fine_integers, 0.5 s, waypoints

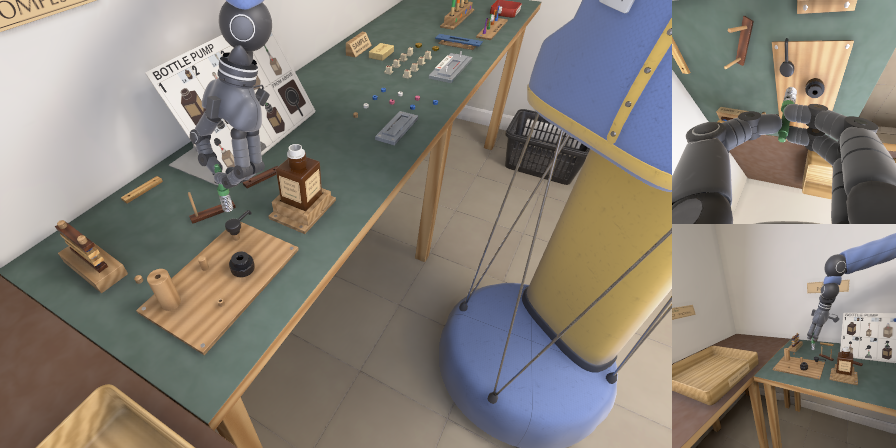R 807 -200 192, 36 3 -93, -50 85 -16, 3, tips 0 -14 158, 15 9 159, -15 13 160. Base. Camera 829 449 651, -25 -68 -69, -93 38 -3
80730,-20042,19210,-7676,26721,-958,262,0,-1418,15829,1517,933,15929,-1517,1255,16043,0,0,0

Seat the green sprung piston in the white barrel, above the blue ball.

65217,-26295,26699,-6638,27132,-1191,0,0,-1264,15727,1517,997,15926,-1517,1023,15891,-2,-1,-2
